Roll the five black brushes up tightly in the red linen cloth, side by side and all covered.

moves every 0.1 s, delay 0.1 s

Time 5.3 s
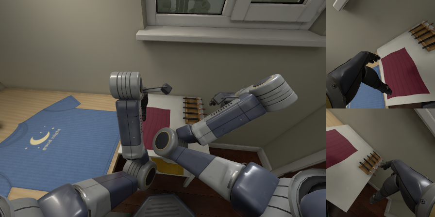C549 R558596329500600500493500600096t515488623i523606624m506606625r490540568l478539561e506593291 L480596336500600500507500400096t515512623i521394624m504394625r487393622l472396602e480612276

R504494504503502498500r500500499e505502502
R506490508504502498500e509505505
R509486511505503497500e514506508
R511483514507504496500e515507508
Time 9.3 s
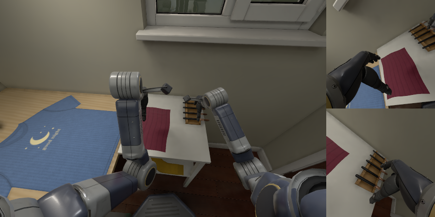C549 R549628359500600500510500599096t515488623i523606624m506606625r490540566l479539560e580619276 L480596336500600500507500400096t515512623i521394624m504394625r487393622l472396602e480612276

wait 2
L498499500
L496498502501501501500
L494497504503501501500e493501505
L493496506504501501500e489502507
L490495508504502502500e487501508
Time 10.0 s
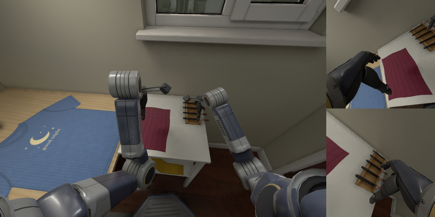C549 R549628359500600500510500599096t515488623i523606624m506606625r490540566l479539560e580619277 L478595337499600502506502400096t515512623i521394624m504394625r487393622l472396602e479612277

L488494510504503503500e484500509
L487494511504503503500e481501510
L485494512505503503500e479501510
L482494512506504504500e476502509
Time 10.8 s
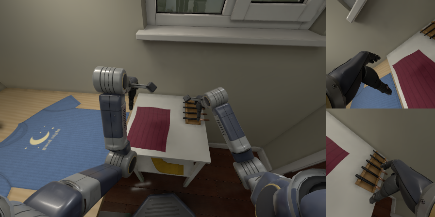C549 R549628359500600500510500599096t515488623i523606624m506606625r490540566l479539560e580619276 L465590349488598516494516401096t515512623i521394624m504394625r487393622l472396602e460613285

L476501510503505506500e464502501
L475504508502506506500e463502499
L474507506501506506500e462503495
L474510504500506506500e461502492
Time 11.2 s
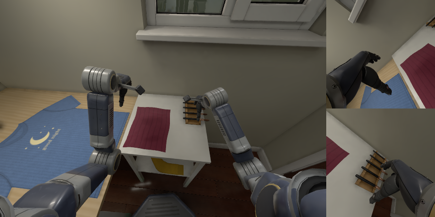C549 R549628359500600500510500599096t515488623i523606624m506606625r490540566l479539560e580619276 L454591354480596522484519403096t515512623i521394624m504394625r487393622l472396602e444614286

L473512501499506505500e462502489
L473515499498506504500e463502485
L473518497497505503500e464502482
L474520494496505502500e466502480
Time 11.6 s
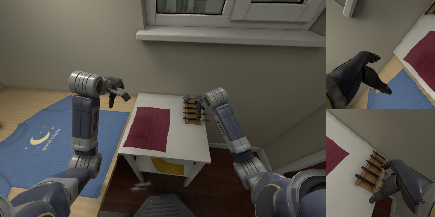C549 R549628359500600500510500599096t515488623i523606624m506606625r490540566l479539560e580619276 L444596355475594522475516405096t515512623i521394624m504394625r487393622l472396602e428615281

L475522491496505501500e468501477
L476523488495504500500e471501474
L477524486495504499500e474501473
L479525484495504498500e477501473
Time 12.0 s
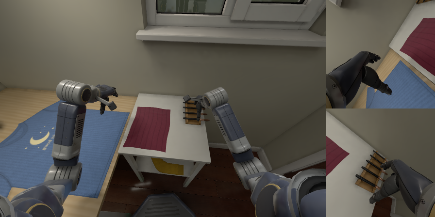C549 R549628359500600500510500599096t515488623i523606624m506606625r490540566l479539560e580619276 L431607352474595518467508406096t515512623i521394624m504394625r487393622l472396602e414615270

L481524483494503496500e480500473
L483523482494502495500e483499473
L485522481495501495500e486500473
L488521481495501494500e489500474
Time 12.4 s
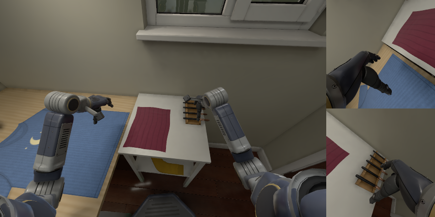C549 R549628359500600500510500599096t515488623i523606624m506606625r490540566l479539560e580619276 L423618344480597511462502407096t515512623i521394624m504394625r487393622l472396602e405616258

L490519481496501494500e491500475
L492517482496500494500e493500477
L494515483497500494500e495499480
L495512485497500494500e496499481
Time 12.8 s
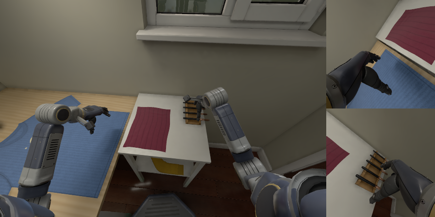C549 R549628359500600500510500599096t515488623i523606624m506606625r490540566l479539560e580619277 L419627336489599505461500408096t515512623i521394624m504394625r487393622l472396602e401616246

L496510487498499495500e497499484
L497509488498499496500e498500487
L498507490499500496500e499500490
L499504493499500497500e499500493
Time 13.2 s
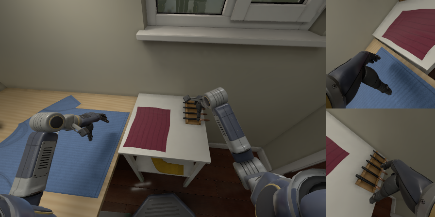C549 R549628359500600500510500599096t515488623i523606624m506606625r490540566l479539560e580619277 L417632330497600501462500407096t515512623i521394624m504394625r487393622l472396602e400616239

L499503495499499498500e499499496
L500501497
hold
hold
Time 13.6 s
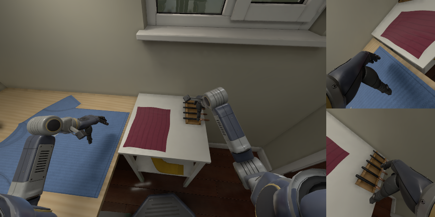C549 R549628359500600500510500599096t515488623i523606624m506606625r490540566l479539560e580619277 L417634328500600500463500407096t515512623i521394624m504394625r487393622l472396602e400616236

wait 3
L500499498
hold
hold
R501513499t500502501i500497501m500498500 L501504499t500499500i500501500m500502500r500502500l500501501
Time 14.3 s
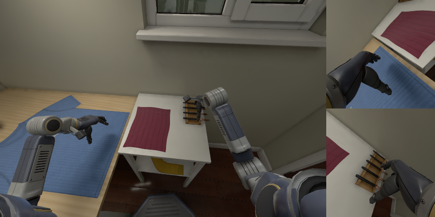C549 R549628359500600500510500599096t515488623i523606624m506606625r490540566l479539560e580619277 L417633328500600500463500407096t515512623i521394624m504394625r487393622l472396602e400616236

R501527499500501500500t500510501i500487501m500490500 L502509499t500490501i500510501m500510500r500510500l500507504
R501527498t500511501i500486501m500488500 L502510499t500488501i500513501m500512500r500512500l500508504
R500520498t500513501i501489500m500488500 L502509499t500485501i500513501m500512500r500512500l501508504
R500511499t500512500i501490500m500488500 L501506499t500487500i500512500m500512500r500512500l501508503
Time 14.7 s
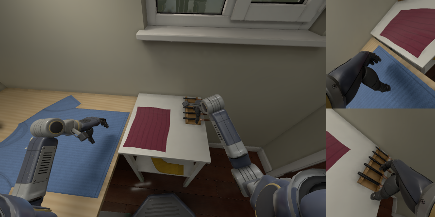C549 R549638359500600500511500599081t515498624i523592626m506596625r490540566l479539560e578622272 L417637328500600500463500407081t515501624i521406625m504404625r488404622l472403606e402618235

Rt500512500i500489500m500488500 Lt500488500i500511500m500512500r500512500l500508503
Rt500511500i500489500m500488500 Lt500488500i500510500m500512500r500512500l500509502
Rt500511500i500489500m500488500 L500499499t500489500i500511500m500512500r500512500l500514501
Rt500510500i500495500m500489500 Li500504500m500502500r500505500l500509500
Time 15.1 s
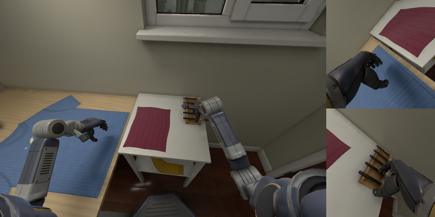C549 R549640359500600500511500599052t515512625i524579626m506581625r490540566l479539560e577623270 L417638328500600500463500407051t515486625i521420626m504419625r488419622l472414610e403618234

Rt500508500i500494500m500495500 Lt500501500i500503500m500502500r500502500l500500499
Rt500502500m500496500 Lt500499500i500503500m500502500r500502500l500502500
R501500500t500499500i500498500m500499500 Lt501485497i500511498m500507499l500503500
Rt500506499i500496499m500495499r500500499l500500499 Lt500498500i500501500m500503500l500503500
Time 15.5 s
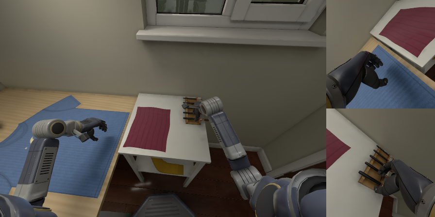C549 R549639359500600500511500599037t515520625i524572626m506572625r490540566l479539560e577623270 L417638328500600500463500407042t515482624i521426626m504424625r488424622l472421609e403618234

R501499499t500502500i500499500m500499500r500501500l501500500 Lt500502500i500498500l500501500
Rr500500501
Rm500502500r500500501 Ll500501500
R501505500t500505500i500494500m500495500
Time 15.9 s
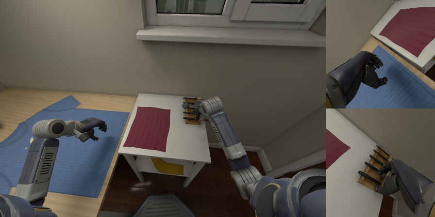C549 R549639359500600500511500599033t515522625i524571626m506570625r490540566l479539560e577623270 L417638328500600500463500407039t515480624i521427625m504426625r488425622l472423609e403618234

R502514502m500495500
R502517502501499500500t500506500i500494500m500495500
R501513500t500505500i500494500m500495500
R500507499t500505500i500494500m500495500
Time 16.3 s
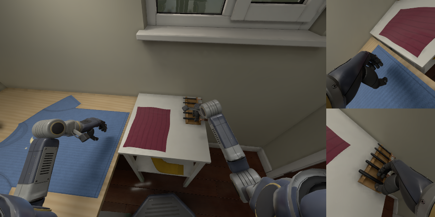C549 R550645360500600500510500599022t515528625i524564626m506565625r490540566l479539560e576624268 L417638328500600500463500407039t515480624i521426625m504426625r488425622l472424609e402618234

R500502499t500504500i500494500m500495500
Rt500505500i500494500m500495500
R500500499t500505500i500494500m500495500
Rt499500500i500498499m500495500
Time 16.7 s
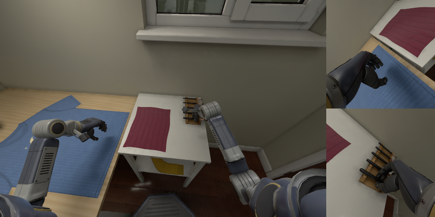C549 R550646360500600501510499599010t515533625i524557626m506559625r490540566l479539560e576625267 L417638328500600500463500407039t515480624i521426625m504426625r488425622l472424609e403618234

Rm500497500
R500499499t500507498i499495499m500499499r500500499
R500498499t501513496i499494499m500498498r500500497l500500498
R499490499t502516495i498493498m500496497l500500497
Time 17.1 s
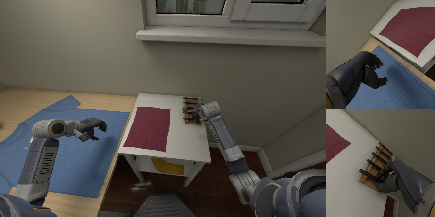C549 R549646360500600501510499599009t515533625i524556626m506557626r490540566l479539560e576625267 L417638328500600500463500407039t515480624i521426625m504426625r488425622l472424609e403618234

R498478499t502514496i498492497m500495497r500500497e508492513
R488476499t502513496r500500497l501500497
R472484499500501500500r500500497
R458492499r500500497l500500498
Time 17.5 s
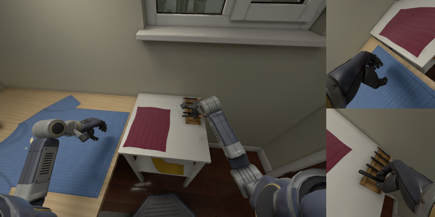C549 R545638360500600501510499599007t515534624i524555626m506557625r490540562l479539556e577623271 L417638328500600500463500407039t515480624i521426625m504426625r488425622l472424609e402618234

R451497498500501500500r500500497l500500498
R449499498
R449499498500501500500r500501497l500501498e482490525
R449499498500501501500e480488525
